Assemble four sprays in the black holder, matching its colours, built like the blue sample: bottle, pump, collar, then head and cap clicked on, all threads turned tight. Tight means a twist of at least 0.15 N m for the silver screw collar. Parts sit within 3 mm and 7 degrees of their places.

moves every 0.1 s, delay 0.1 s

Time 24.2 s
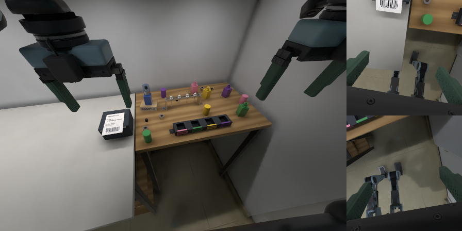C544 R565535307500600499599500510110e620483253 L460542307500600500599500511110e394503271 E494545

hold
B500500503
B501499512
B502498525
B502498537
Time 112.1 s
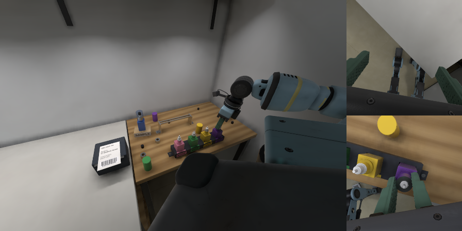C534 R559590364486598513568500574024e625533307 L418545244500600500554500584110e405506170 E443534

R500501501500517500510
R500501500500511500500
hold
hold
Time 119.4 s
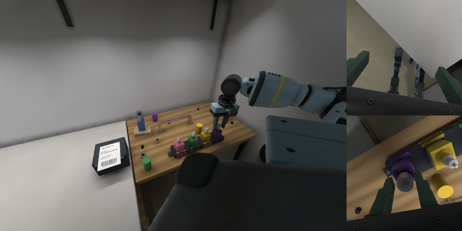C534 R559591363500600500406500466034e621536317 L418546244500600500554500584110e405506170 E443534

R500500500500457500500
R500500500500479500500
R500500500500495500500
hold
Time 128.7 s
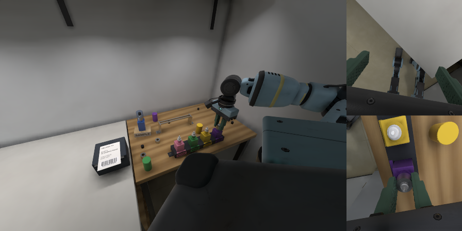C534 R559591363500600500477500597024e621533316 L418546244500600500554500584110e405506170 E443534

R501501501500555500500
R501501500500555500500e498497501
R501501500500556500500
R501501500500555500500e500498500
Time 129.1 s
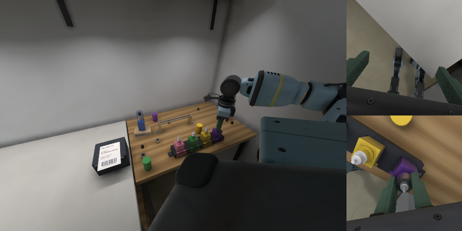C534 R559591363500600500556500583024e620531316 L418546244500600500554500584110e405506170 E443534

R501501500500554500500
R500501500499555500500e499498501
R500501500499555500500
R501501500500555500500e499497500
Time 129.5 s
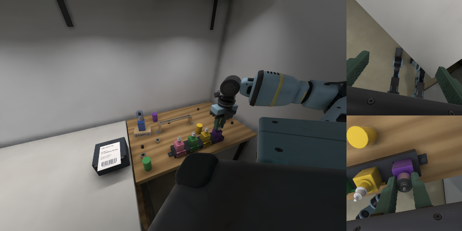C534 R559591364500600500599500516024e620530317 L418546244500600500553500584110e405506170 E443534

R501501500500555500500
R500501500500555500500e500498500
R500501500500555500500
R500501500499555500500
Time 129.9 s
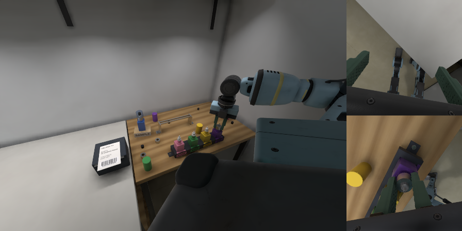C534 R559592364500600500579500439024e620529317 L418546244500600500554500584110e405506170 E443534

R500501500499556500500e500497500
R500501500500555500500
R500501500500554500500e500496499
R500501500500551500500
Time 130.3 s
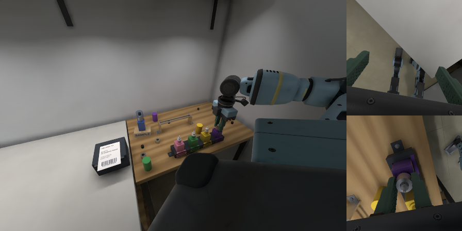C534 R559592364500600500509500400024e620527316 L418546244500600500554500584110e405506170 E443534

R500500500500532500500
R500500500500512500500
hold
hold
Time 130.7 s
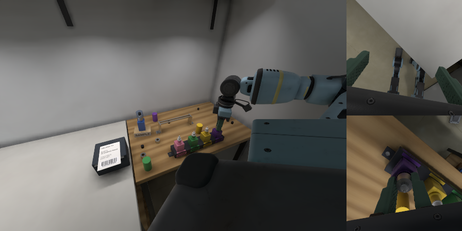C534 R559592363500600500470500405024e619526316 L418546244500600500554500584110e405506170 E443534

R500500500500499500510
hold
R500500500500500500500
hold
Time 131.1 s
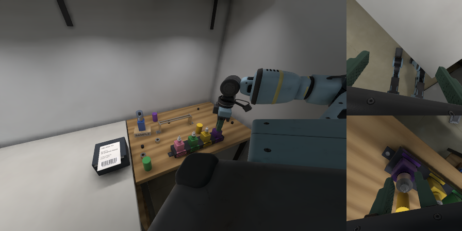C534 R559592363500600500470500404034e619526316 L418546244500600500554500584110e405506170 E443534

R500500500500496500500e500504501
R500500500500477500500e501507501
R500500500500457500500
R500500500500447499500
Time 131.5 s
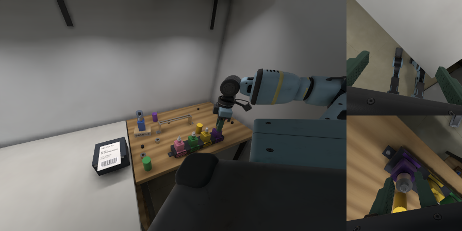C534 R559592363500600500493500400034e620527316 L418546244500600500554500584110e405506170 E443534

R500500500501445499500e500504501
R500500500501445500500
R500500500500446500500e501505500
R500500500500445500500
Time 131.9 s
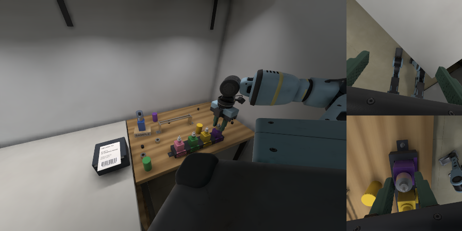C534 R559592363500600500568500427034e620529317 L418546244500600500554500584110e405506170 E443534

R500500500500445500500e501506500
R501500500500445499500
R500500500500445499500
R500500500500445500500e500503500
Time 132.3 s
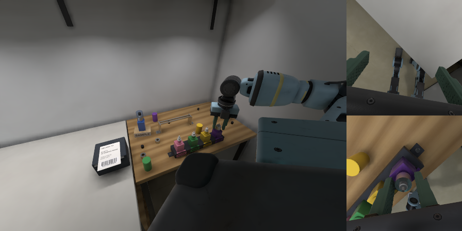C534 R559592363501600500600499500034e620530317 L418546244500600500554500584110e405506170 E443534

R500500500500445500500
R500500500500445500500e501505500
R500500500500445500500
R500500501501445500500e500503500
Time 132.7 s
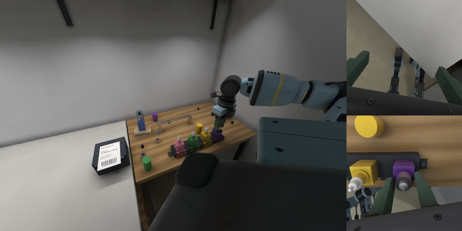C534 R559592363500600500568500573034e620532316 L418546244500600500554500584110e405506170 E443534

R500500500501445499500
R500499500500446499500e500504501
R500500500500445500500
R500500500500445500500e501505500
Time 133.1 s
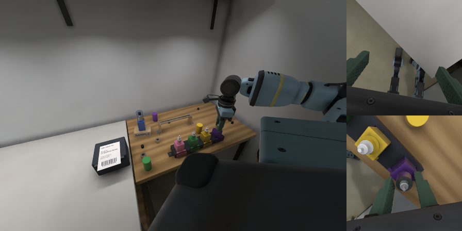C534 R559591364500600500493500600034e621533317 L418545244500600500554500584110e405506170 E443534

R500500500501445500500
R500500500501445500500e500503500
R500500500500445499500
R500500500500445500500e500505501
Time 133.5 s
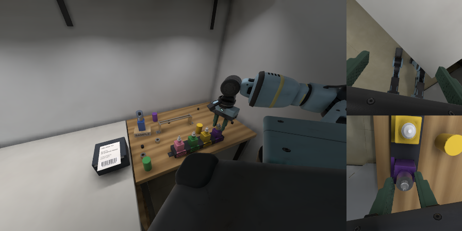C534 R559592363500600500422500562034e621534317 L418546244500600500554500584110e405506170 E443534

R500500500500445500500
R500500500500445500500
R500500500500445500500e500502500
R500500500501445500500
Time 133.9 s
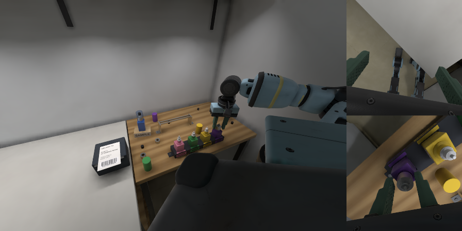C534 R559592364500600499401500485034e621535317 L418546244500600500554500584110e405506170 E443534

R500499500501449500500e500503500
R500499500500468500500
hold
hold
